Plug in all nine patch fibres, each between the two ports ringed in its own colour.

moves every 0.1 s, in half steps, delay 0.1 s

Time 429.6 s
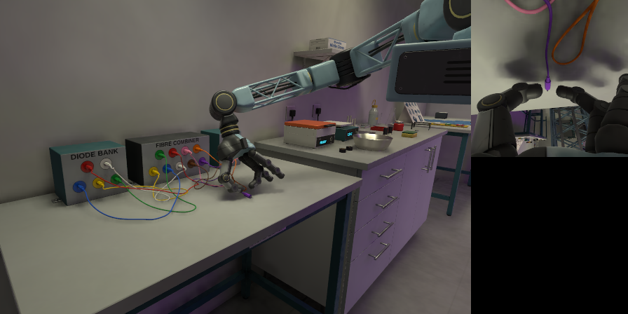C513 R512575460529590469582493557023t500476658i530624657m500522660r470625657e600479505

R502516499
R500512500
R500508500
R500504500
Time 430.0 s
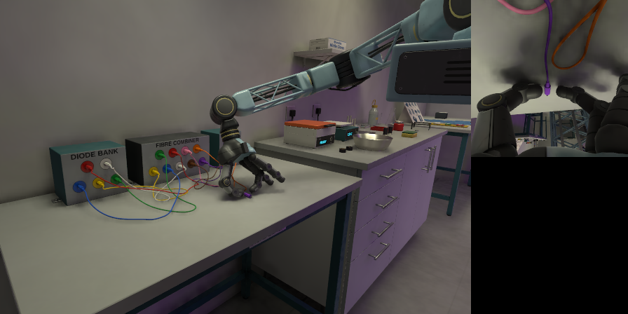C513 R513578459529590469582493557023t500476658i530624657m500522660r470625657e600480505

hold
R500502500
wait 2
Rt500503500m500497500
R500502500502500499500t500504500m500495500
Rt500504500e499506498
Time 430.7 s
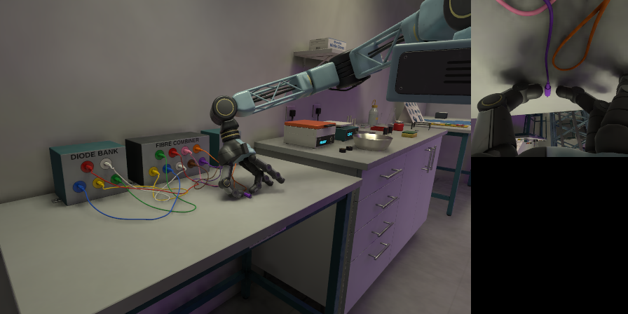C513 R513579459529590469582494557022t500476658i530624657m500522660r470625657e600480505

Rt500504500m500495500
Rm500495500
Rt500503500m500495500
Rt500503500m500495500
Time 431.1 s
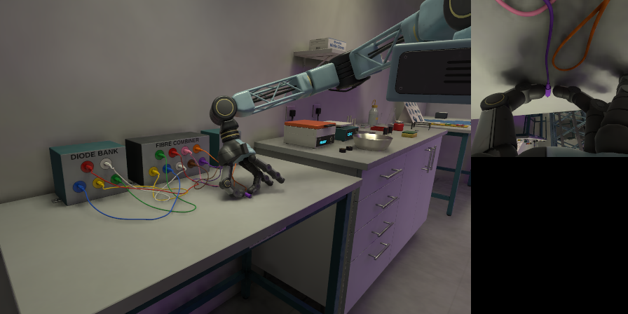C513 R513579459529591469582493557011t500481657i530624657m500515660r470625657e600481505

Rt500503500m500495500
Rt500500501m500495500
Rt500502499i500499501m500496497r500499501
Ri500497503m500496497r500497503
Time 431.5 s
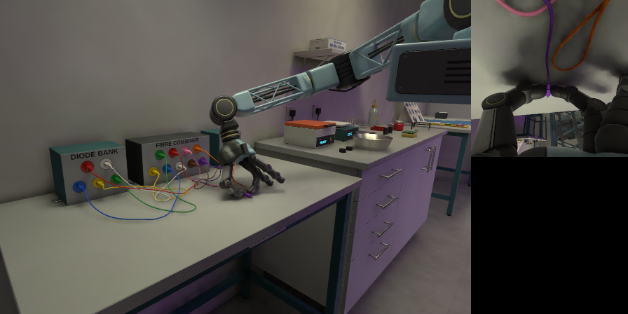C513 R513579459529591469582493557005t500482658i530624657m500511661r470625657e600481505

Rt500504498i500495504m500495497r500495504
Rr500495504
Rm500494497r500496503
Ri500495504r500497502
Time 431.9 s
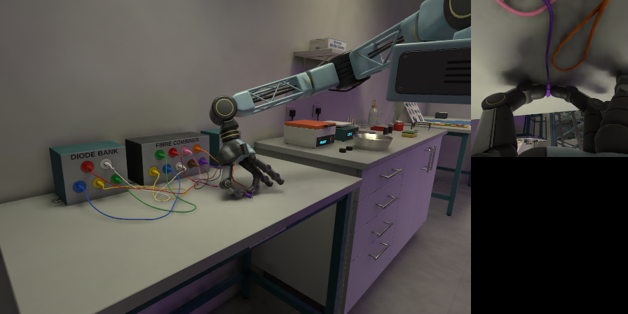C513 R513579459529591469582493557005t500483657i530621660m500511660r470620661e599481505

R500500500
Rt500505498i500495504m500492496r500497502
hold
R500498497t500506497i500495504m500491495r500498502
R502492499i500494504m500490494r500498502
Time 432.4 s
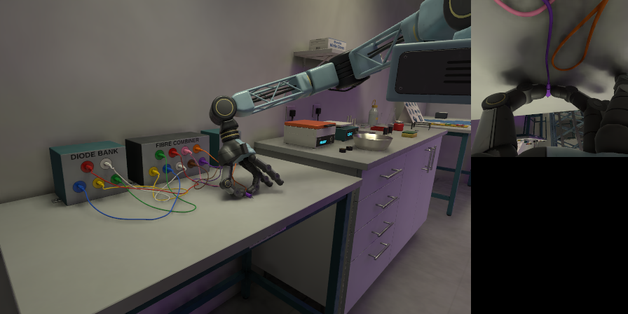C513 R513579460530591470582492557005t500483658i530620661m500511660r470616663e599481505

R502484499
R504474499498498501500t500507496i500495504m500488493r500497502
R510466499500492500500i500496503m500487493r500496503e507482505
R524454503500480500500t500508496i500495504r500493505e508472506
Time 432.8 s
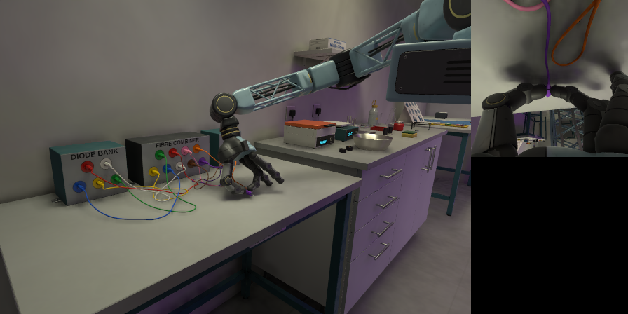C513 R513576459530591469582493557005t500483658i530614665m500511660r470614665e600478505

R536448508500466497500i500492505m500486492r500492505e507460508
R545452521502452496500t500509495i500492505m500485491r500493504e501448507
R552464534505442496500t500510495m500484491r500495503e500448506
R555478545506438495500m500483490r500497502e498448504
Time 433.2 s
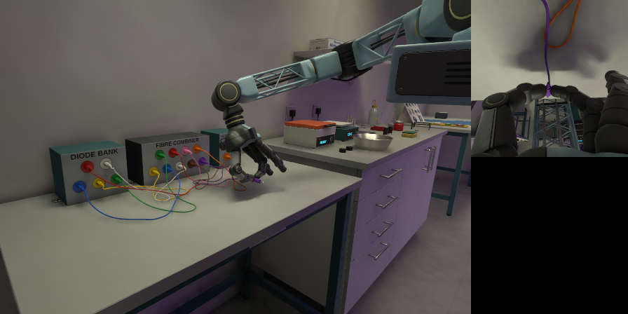C513 R520566461536591478567492574004t500483658i530607670m500511660r470606670e601471507

R556488552508438493500t500511494r500499501e507450505
R554490559512440495500i500501499m500482489r500501499e511448504
R555488563513440497500t500512493i500502499m500481488e520446504
R554484564514442498500r500502498e528444502
